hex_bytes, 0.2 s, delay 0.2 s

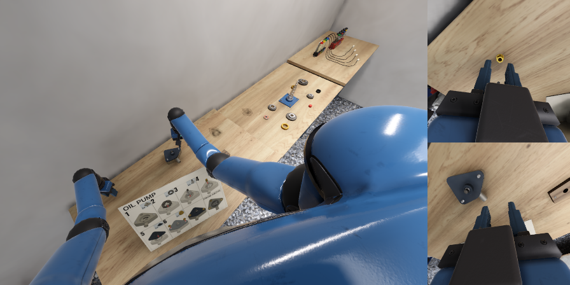R -170 753 520, 0 100 0, 97 0 24, 37. L -553 872 274, 0 100 0, 100 0 1, 30. Base. Head -28 55. Camera 910, 0 82 57, 100 0 0

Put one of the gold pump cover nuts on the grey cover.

8008008008008008009A18087FE81D7FF80080CAE3800800800800800
